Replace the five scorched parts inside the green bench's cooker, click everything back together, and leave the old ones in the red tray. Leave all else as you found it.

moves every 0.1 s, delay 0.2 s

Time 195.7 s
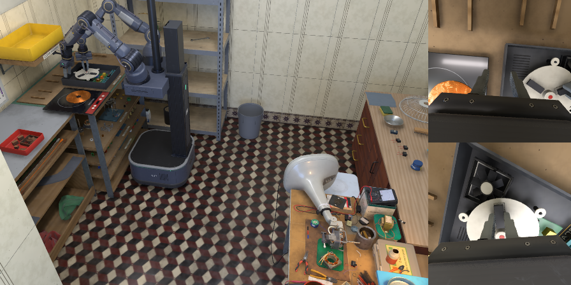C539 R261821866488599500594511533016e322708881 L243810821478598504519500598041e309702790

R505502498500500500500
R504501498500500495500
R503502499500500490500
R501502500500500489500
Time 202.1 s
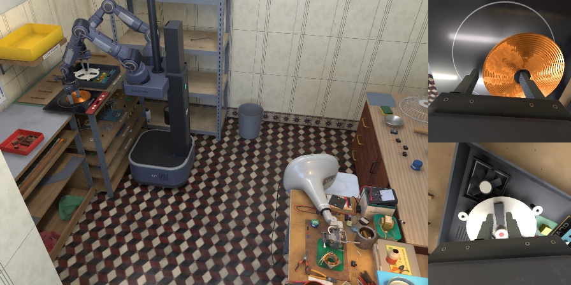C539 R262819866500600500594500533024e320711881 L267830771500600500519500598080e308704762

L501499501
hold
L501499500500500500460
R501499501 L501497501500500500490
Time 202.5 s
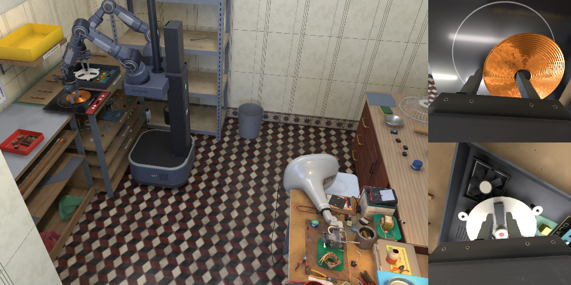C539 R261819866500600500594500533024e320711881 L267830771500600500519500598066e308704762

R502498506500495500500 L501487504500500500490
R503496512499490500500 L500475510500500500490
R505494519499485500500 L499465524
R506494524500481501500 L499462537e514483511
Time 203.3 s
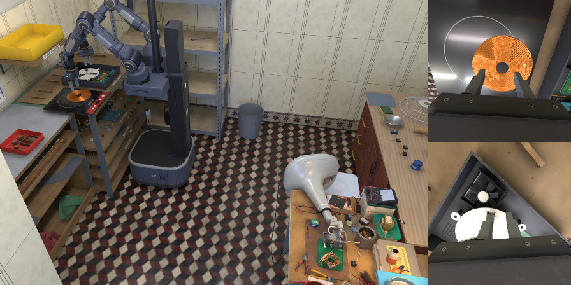C539 R264816878500600500577500564024e324708892 L266814791500600500519500598042e314697771

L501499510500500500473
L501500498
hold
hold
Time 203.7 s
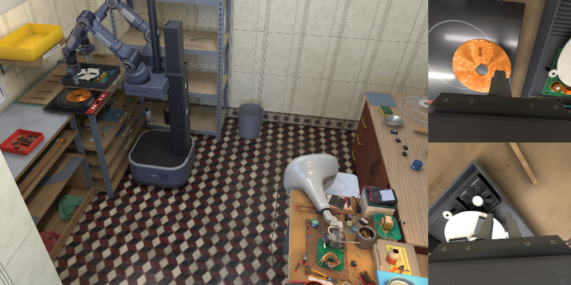C539 R264815881500600500570500571024e324708895 L266814798500600499519500598000e313697775

R501499500
R501499500 L501502495500500500540
L502506486500500500540
L503511475500500500540
L503515466500500500540
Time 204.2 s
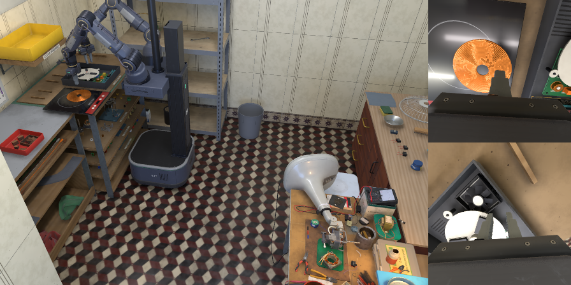C539 R264815882500600500571500571024e324708895 L266815796500600500519500598002e312697774

L503518462500500501540
L503519462500500501540
L503515468500500500535
L502510477
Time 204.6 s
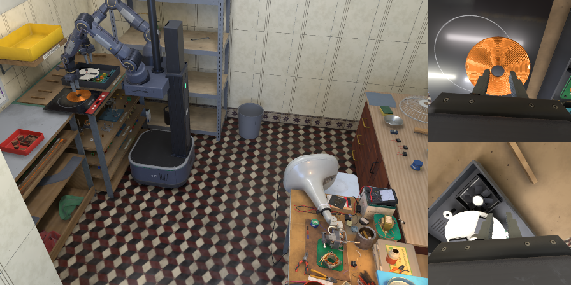C539 R264815882500600500571500571024e324708895 L266823781500600500519500598060e310700767

L501506486
hold
hold
hold
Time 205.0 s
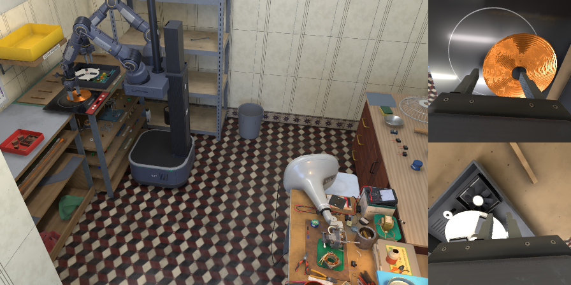C539 R264815881500600500571500571024e324708895 L267826775500600500519500598080e309702763

L502504500
L502508500501500500500
L502510499
L501508500
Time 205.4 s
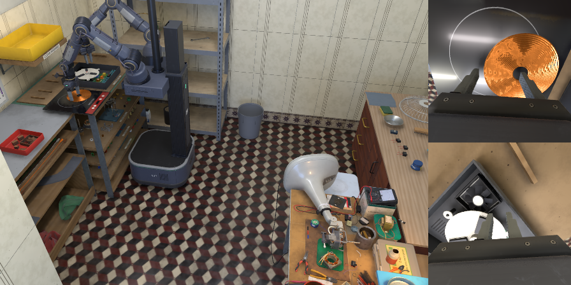C539 R264815882500600500571500571024e324708895 L267827775500600500519500598080e308703763

L501505500
hold
hold
L501500500500500501460
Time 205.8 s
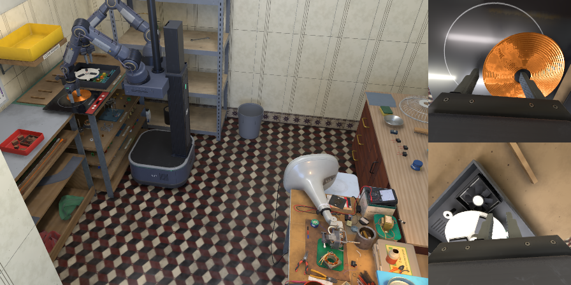C539 R264815882500600500571500571024e324708895 L267830775500600501518499598080e307704763

L501500500500500501460
L501500500500500500460
L501500501500500500460
L501500501500500500490
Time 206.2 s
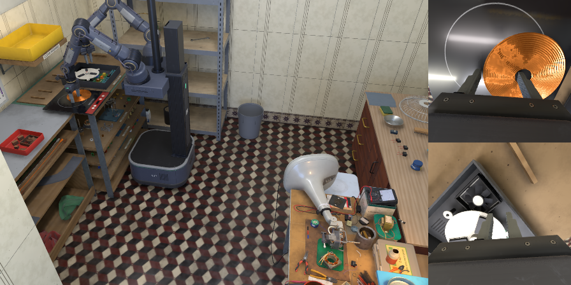C539 R264815881500600500571500571024e324708895 L267830774500600500519500598066e307704763

L501499501500500500490
R501499501 L501498501500500500490
R502498504 L501488504
R503497508 L500475509
R504496512 L499464521
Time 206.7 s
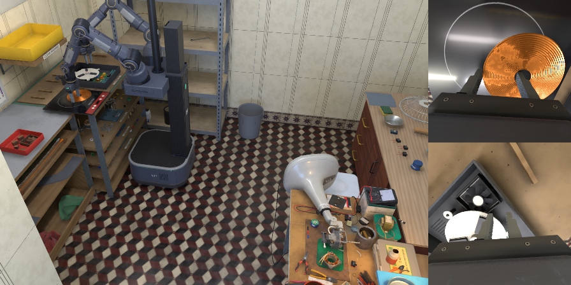C539 R264815882501600500571500571024e325708895 L267829775500600500519500598066e308704764

R504496515 L499461533
R504496517 L498470545
R504495519 L497482553
R504494520 L498493557
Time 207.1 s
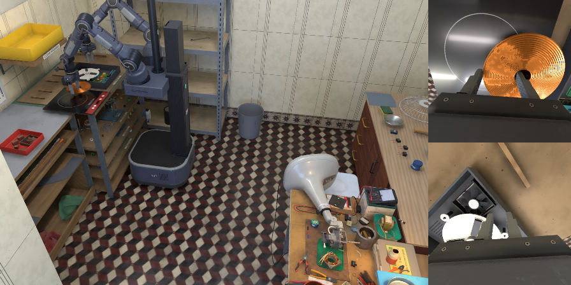C539 R266814888500600500571500571024e326707898 L266815790499600500519500598066e314696769

R505494521 L498497558
R505494521 L498498558
R505495521 L498499558
R504495519 L498499557
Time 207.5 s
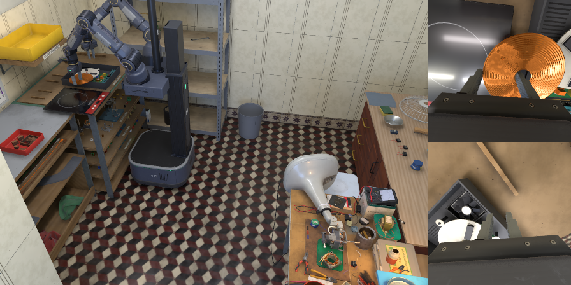C539 R267812896500600500571500571024e329705902 L265814810500600500519501598066e312698783

R504495516 L498499557
R504495513 L498498556
R504496510 L498499552
R503497508 L498505535
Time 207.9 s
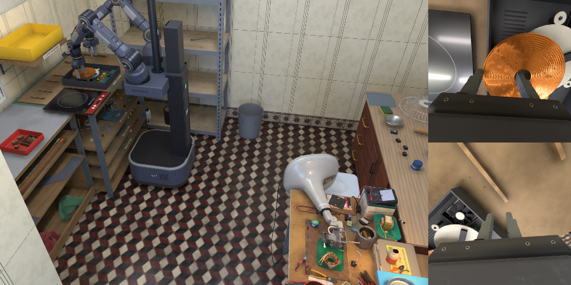C539 R269810903500600500571500571024e332705905 L264814836500600499519501598066e310703797

R502498505 L499510516
R501498502 L500509503
hold
hold
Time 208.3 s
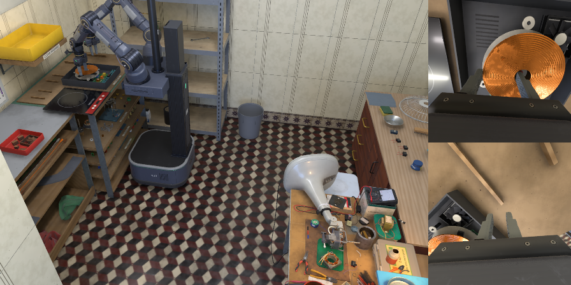C539 R269809906500600500571500571024e332704907 L263818844500600500519500598066e308707804

hold
L501498499501500500500
hold
R501499498
L501498500
